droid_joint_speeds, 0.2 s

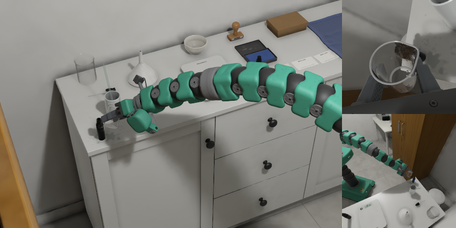R joints 3 23 1 11 -133 -5 -12, 942 -17 107, 81 13 -57, -27 -78 -57, 45. Torso joints 274. Camera 227 1124 1339, 30 -67 -68, -93 -38 -3

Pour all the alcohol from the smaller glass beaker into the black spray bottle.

[0.16, -0.07, 0.13, 0.12, 0.58, -0.07, -1.62, 0.73, 0.000]
